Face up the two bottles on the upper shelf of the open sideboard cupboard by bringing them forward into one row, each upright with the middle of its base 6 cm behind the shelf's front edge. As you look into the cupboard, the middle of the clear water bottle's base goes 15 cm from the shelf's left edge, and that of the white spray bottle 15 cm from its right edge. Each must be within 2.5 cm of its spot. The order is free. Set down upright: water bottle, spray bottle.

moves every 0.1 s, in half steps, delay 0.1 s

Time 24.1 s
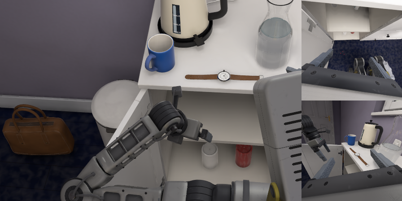C553 R556754433420514559552467579110e638807396 L498789426525591534591490459110e428770373

hold
L499496514498502500500
L502490535496506497500
L519500544497512491500
L541518544501520484500
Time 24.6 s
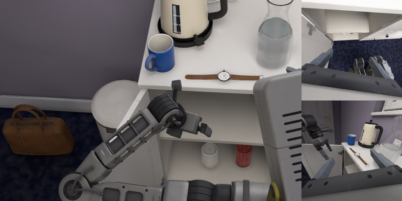C553 R556754433420514559552467579110e638807396 L499788431528591531589488456110e428765374

L554532536506526479500
L560540527510526475500
L562542519513526474500
L560540517515524474500
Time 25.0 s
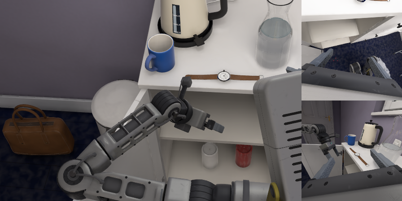C553 R556754433420514559552467579110e638807396 L511795438547583528576477440110e429756376

L556538514517522475500
L552538513519522475500
L544536514521518473500
L536530515523514472500
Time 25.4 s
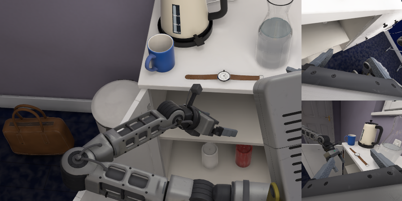C553 R556754433420514559552467579110e638807396 L523804441566569528560473424110e431751381

L520526514525506472500
L502524511527498474500
L479522504526488478500
L462524497524480482500
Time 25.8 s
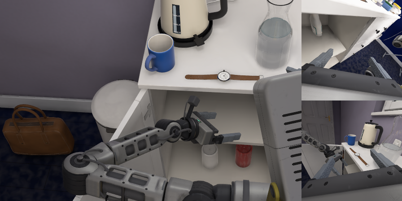C553 R556754433420514558552467579110e638807396 L525810444579549538553478418110e430757381

L453530488521474485500
L449538481517470487500
L449542481514468490500
L454546484513466494500
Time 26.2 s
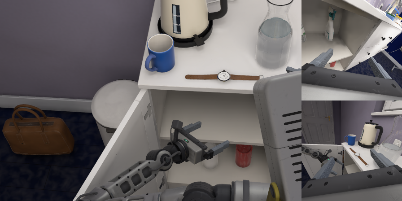C553 R556754433420514558552467579110e638807396 L514817441573533561567483428110e428777359

L461550491511466496500e518538442
L465548500511466496500e513528474
L469540513511464498500e503514509
L473532526508464501500e504520525
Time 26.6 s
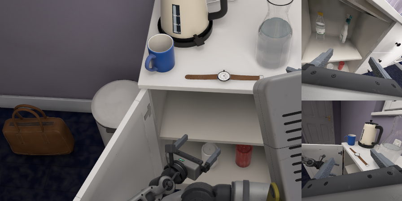C553 R556754433420514559552467579110e638807396 L505829441552523582585487450110e432786347

L477522537508464503500e510536526
L480514545507466505500e516546525
L484506542503472505500
L492500533502480502500
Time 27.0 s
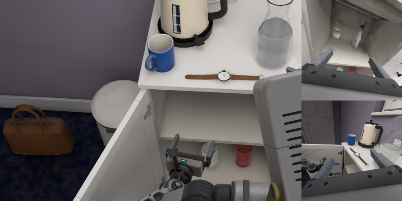C553 R556754433420514559552467579110e638807396 L501832450529520594596492472110e435795353

L496498520502488502500
L499498508
hold
hold
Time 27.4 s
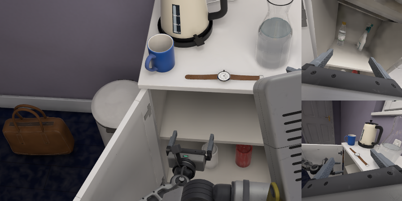C553 R556754433420514559552467579110e638807396 L500832452523520595597493478110e437798354

R500502500 L500502500
R500512500e500512502 L500510500e500512500
R500528500e500528502 L500526500e500528500
R500540500e500540500 L500542500e500540500
R500548500e501546494 L500550500e505546497
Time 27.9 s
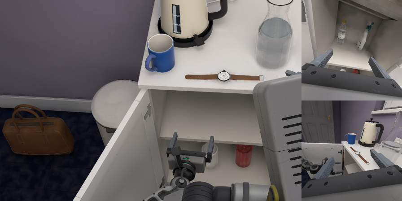C553 R556758433420514559552467579110e638811396 L500836452524520595597493477110e437801354

R500550500e501548492 L500548500e505548497
R500544500e500542498 L500542500e500542498
R500534500e499536506 L500536500e497536504
R500522500e498524512 L500522500e493524505
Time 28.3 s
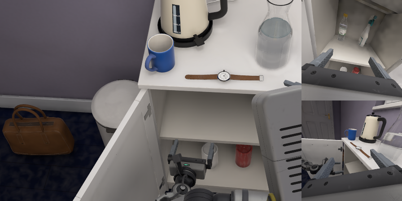C553 R556768433420514559552467579110e638821395 L501846452524520595597493477110e437812353

hold
hold
hold
hold
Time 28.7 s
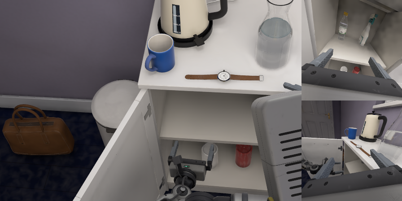C553 R556770433420514559552467579110e638824396 L500848452524520595597493477110e436815354

R500500500
L500498510500498500460
L501492531502494500460
L500484555504490501460
L500478577506486503487
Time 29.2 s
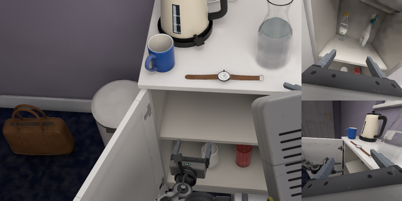C553 R556770433420514559552467579110e638824396 L501847455522519596598493479077e437817356

L502474592508482503500
L503472596508482503500
L503472596508482503500
L501470598508482501500
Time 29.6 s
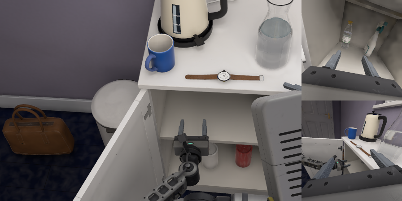C553 R556770433420514559552467579110e638824396 L501842475509514599600496491064e445827369

L501470598508482501500
L501472596506480503500
L501472596506480503500
L501472596508482503500
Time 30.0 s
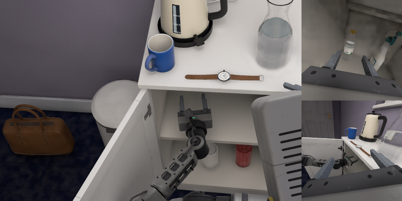C553 R556770433420514559552467579110e638824396 L501835497495509599600498506064e459834386

L501472594508482503500
L502474590508482503500
L501478575506484501500
L500484555504488501500
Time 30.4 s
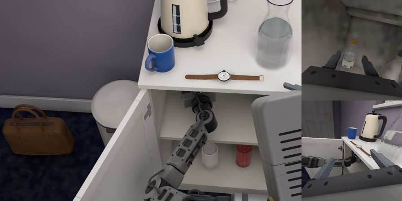C553 R556770433420514559552467579110e638824396 L502828520479502598598500521064e478832406

L498492534
L498498514502498500500
L500500502
hold
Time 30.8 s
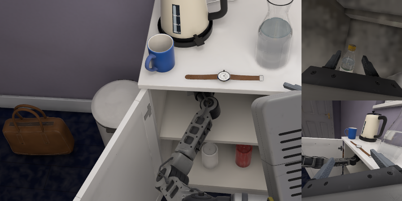C553 R556770433420514559552467579110e638824396 L502826526475500597597500525064e482831409

hold
hold
L494502521
L488502543
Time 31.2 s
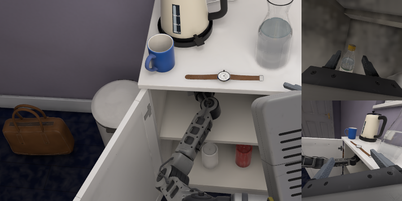C553 R556770433420514559552467579110e638824396 L502826527475500597597499525064e482831409

L485500558
L484500564
L486500554
L491500541498500500500
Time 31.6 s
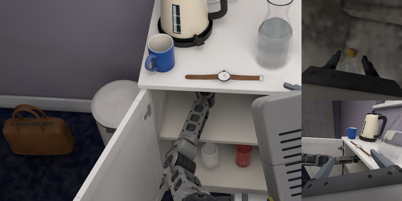C553 R556770433420514559552467579110e638824396 L498826540475500597597499525064e488824417

L494500533
L495500526
L496500513
hold
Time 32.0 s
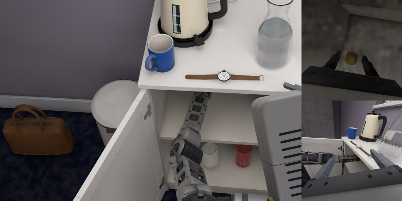C553 R556770433420514559552467579110e638824396 L497826546475500597597499525064e493817423

L500500500
hold
L500500500500500500460
L500500500500500500460
L500500500500500500460
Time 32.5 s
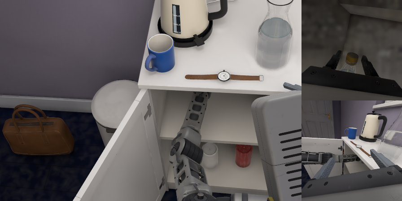C553 R556770433420514559552467579110e638824396 L497826546475500597597499525046e494816423

L500500500500500500469
L500498498
L501490496
L501480492
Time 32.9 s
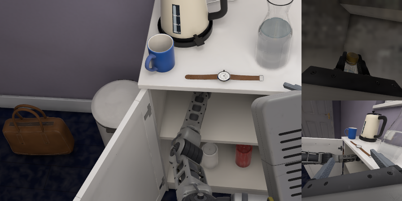C553 R556770433420514559552467579110e638824396 L497826546475501597597499525030e494816423

L501480494
hold
L502494500
hold
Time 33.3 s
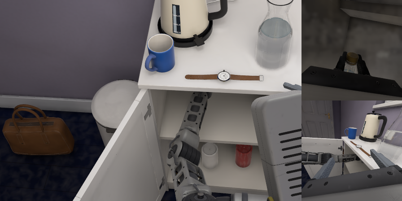C553 R556770433420514559552467579110e638824396 L497824545475501597597499525030e492818422

hold
L500498500
hold
L502498490
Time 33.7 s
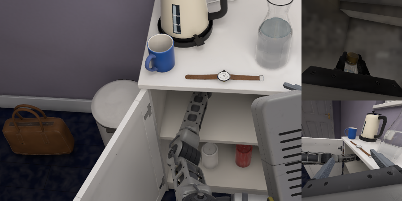C553 R556770433420514559552467579110e638824396 L497824545475501597597499525030e492818422

L505498470
L509498451
L512498435
L513496425
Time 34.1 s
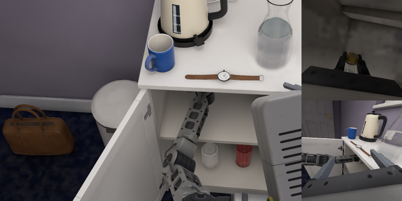C553 R556770433420514558552467579110e638824396 L499824535475501597597499525030e485826415

L515496417
L516496413
L518498414
L515498415e479532447
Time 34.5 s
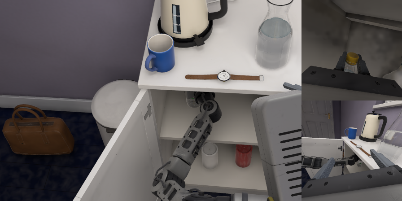C553 R556770433420514558552467579110e638824396 L503824516475501597597499525030e477834403

L515498415
L514498419
L513500429
L509506449
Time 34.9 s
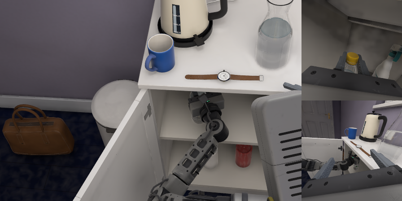C553 R556770433420514558552467579110e638824396 L506824500475501597597499525030e474838395

L505514472
L502514488
hold
hold
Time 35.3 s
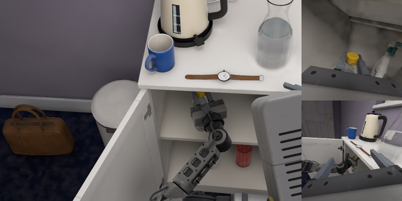C553 R556770433420514559552467579110e638824396 L507826495475500597597499525030e473840390

L500502500
hold
L500502500500500500540
L500500500500500500540
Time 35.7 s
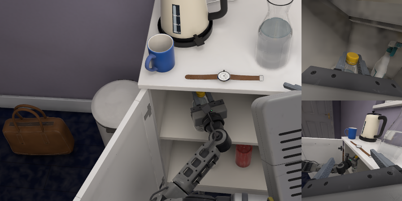C553 R556770433420514559552467579110e638824396 L507826495475500597597499525030e473840390

L500498498500500500540
L501498496500500500521
L504502487
L510502469
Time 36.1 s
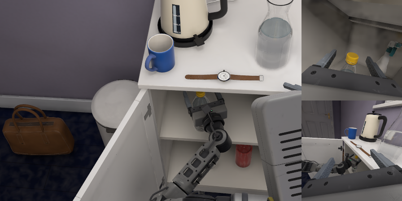C553 R556770433420514559552467579110e638824396 L507826494475500597597499525092e472840389

L523510451498504500500
L543524441494510501500
L561538452488518500500
L575550477484526499500
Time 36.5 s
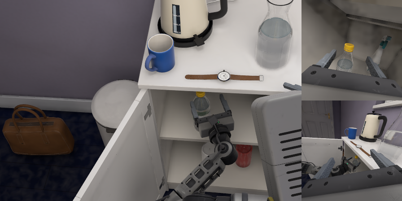C553 R556770433420514558552467579110e638824396 L515830483481504598598501519092e472843384

L578560496482528499500
L579560504482530499500
L578558518482530499500
L575556536482526499500
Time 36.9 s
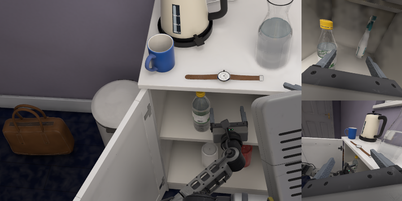C553 R556770433420514559552467579110e638824396 L534844483505519598600501495092e475843385

L562542560486520499500
L544524583492514501500
L528510592
L518502593
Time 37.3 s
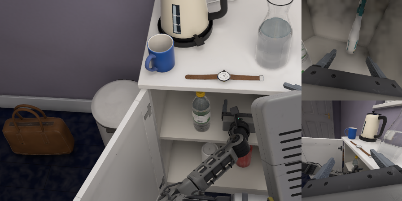C553 R556770433420514559552467579110e638824396 L545851500515526596599500485092e484840398

L512498581
L507498560
L506498536
hold
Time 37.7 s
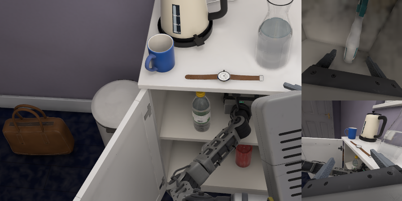C553 R556770433420514559552467579110e638824396 L547851513515526595599500484092e491835407

hold
hold
hold
L502502521
L506504544
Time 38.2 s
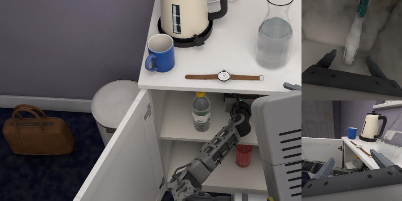C553 R556770433420514559552467579110e638824396 L547851514515526595599500484092e491835407

L509506561
L512508569
L512506567
L510502559
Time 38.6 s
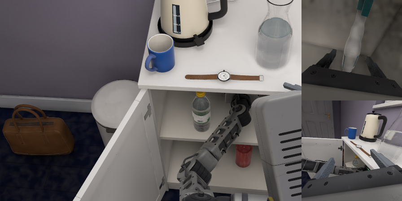C553 R556770433420514559552467579110e638824396 L549852526515526596599500485092e501829414

L508502548
L506502534
L503502517
hold
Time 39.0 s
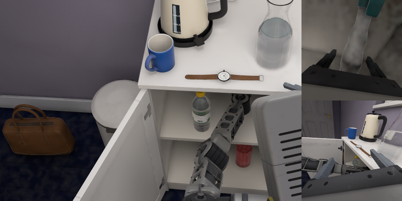C553 R556770433420514559552467579110e638824396 L551853537515526596599500484092e514818421

hold
hold
L500500500498500500460
L500500500498500500460
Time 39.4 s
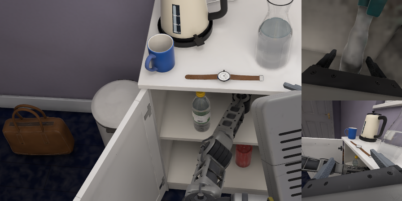C553 R556770433420514559552467579110e638824396 L551853537515526595599500484092e515817422

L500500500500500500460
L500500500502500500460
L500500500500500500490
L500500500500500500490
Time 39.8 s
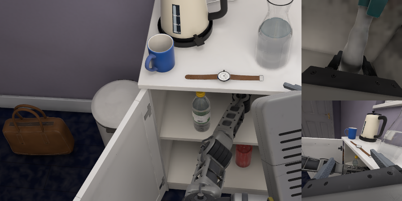C553 R556770433420514559552467579110e638824396 L551853538515526595599500484056e515817422

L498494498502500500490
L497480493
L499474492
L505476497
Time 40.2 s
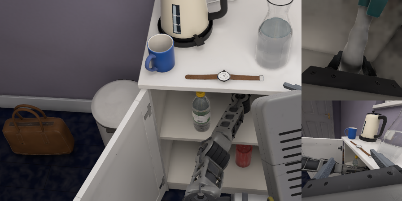C553 R556770433420514558552468579110e638824396 L550852537515527595599500485056e512819421

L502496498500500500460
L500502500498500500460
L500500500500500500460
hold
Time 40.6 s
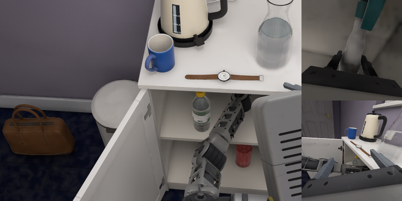C553 R556770433420514559552467579110e638824396 L551849536515526595599500484058e511820421

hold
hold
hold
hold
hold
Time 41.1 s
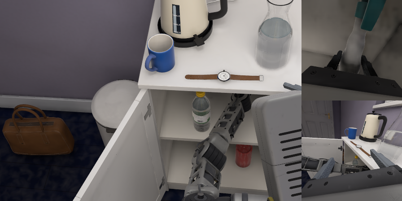C553 R556770433420514559552467579110e638824396 L551849536515526595599500485058e511820421

L500500498500500500519
hold
L500502500
hold
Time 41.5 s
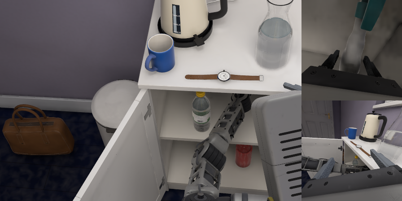C553 R556770433420514559552467579110e638824396 L551849536515526595599500485074e510820421

hold
L500504502
L498512502
L498516502
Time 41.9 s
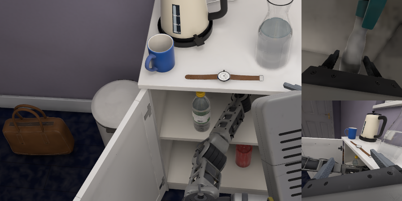C553 R556770433420514559552467579110e638824396 L550850536515526595599500485074e511820421

L498514502
L498508500
hold
hold
